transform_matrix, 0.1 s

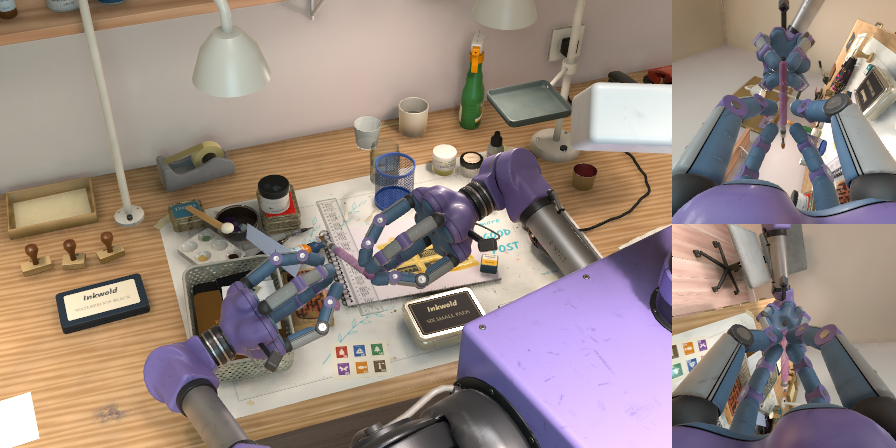R 569 -50 992, 0 97 -26, 87 13 48, 12, tips 0 -16 179, 17 0 178, 2 16 179, -15 -1 178. L 620 12 961, 0 -97 26, -87 -13 -48, 31, tips 0 26 179, 25 0 179, 0 -25 179, -25 0 179. Camera -270 502 1946, 66 -38 -65, -51 -86 -1
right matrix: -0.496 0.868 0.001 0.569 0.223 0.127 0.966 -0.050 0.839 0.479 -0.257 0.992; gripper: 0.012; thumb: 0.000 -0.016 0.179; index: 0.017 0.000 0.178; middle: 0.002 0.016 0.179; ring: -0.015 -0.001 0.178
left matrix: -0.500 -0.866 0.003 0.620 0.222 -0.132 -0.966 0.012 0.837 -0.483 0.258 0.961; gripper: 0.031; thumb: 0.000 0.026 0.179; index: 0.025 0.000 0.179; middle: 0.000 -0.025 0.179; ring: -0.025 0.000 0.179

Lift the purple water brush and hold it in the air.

right matrix: -0.497 0.868 0.001 0.569 0.224 0.127 0.966 -0.049 0.839 0.480 -0.258 0.992; gripper: 0.000; thumb: 0.001 -0.007 0.174; index: 0.005 -0.008 0.171; middle: -0.005 0.003 0.171; ring: -0.005 0.006 0.172
left matrix: -0.500 -0.866 0.003 0.620 0.222 -0.132 -0.966 0.011 0.837 -0.482 0.258 0.961; gripper: 0.032; thumb: 0.000 0.026 0.178; index: 0.026 0.000 0.179; middle: 0.000 -0.026 0.179; ring: -0.026 0.000 0.179
